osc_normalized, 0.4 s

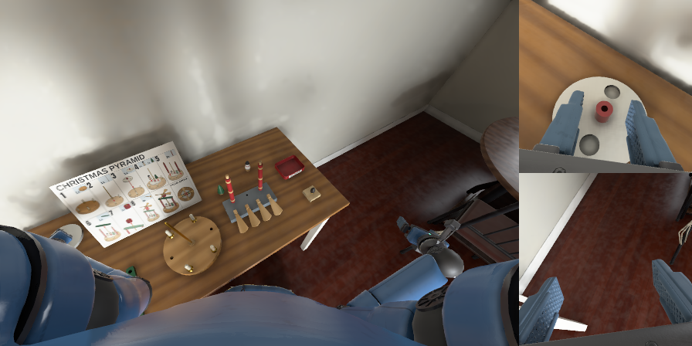R 393 -566 113, 68 -35 -64, -45 -89 0, 94. L 294 803 73, 38 73 -56, 89 -46 0, 46. Base. Head 3 54. Camera 103 4 826, 58 3 -81, 5 -100 0

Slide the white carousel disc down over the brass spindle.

[0.000, 0.000, 0.000, 0.000, 0.000, 0.000, -1.00, 0.062, 0.089, -0.192, 0.014, -0.013, 0.001, 0.03, 0.000, 0.000, 0.000, 0.000, 0.000]
